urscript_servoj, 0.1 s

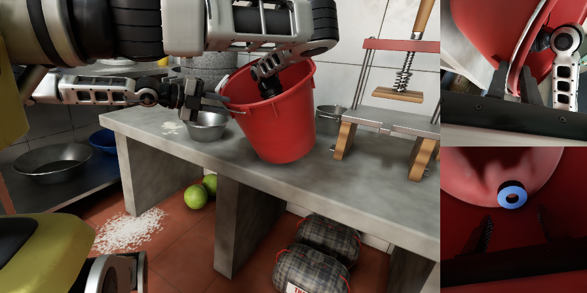R joints 99 79 -122 84 70 -83 -160, 340 -606 110, -23 -42 -88, -12 -88 46, 66. L joints 60 -22 -91 65 -139 9 -72, 333 -395 207, 10 -98 -19, -1 -19 98, 20. Torso joints 271. Camera -351 -269 395, 90 -16 -42, -16 -99 3
servoj([1.7245, 1.3869, -2.1326, 1.4628, 1.2227, -1.4556, -2.7991]) # right
rq_move(101) # right
servoj([1.0444, -0.3756, -1.5833, 1.1389, -2.4250, 0.1653, -1.2563]) # left
rq_move(209) # left
set_torso([0.271])

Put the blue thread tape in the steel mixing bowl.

servoj([1.7015, 1.3787, -2.1379, 1.4261, 1.2349, -1.4246, -2.8263]) # right
servoj([1.0439, -0.3773, -1.5861, 1.1345, -2.4244, 0.1569, -1.2578]) # left
rq_move(215) # left
